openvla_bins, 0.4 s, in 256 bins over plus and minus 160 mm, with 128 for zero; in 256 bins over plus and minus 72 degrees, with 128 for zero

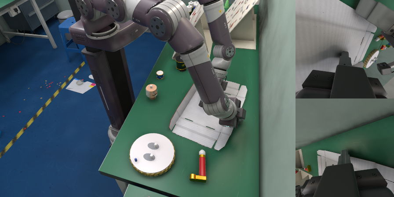R 340 73 778, 63 26 73, -21 96 -17, 0. L 243 32 842, -22 95 20, -45 8 -89, 0. Base. Camera 661, -11 -70 -71

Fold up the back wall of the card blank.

123 117 120 128 128 128 1 128 128 128 128 128 128 0 128 128 128
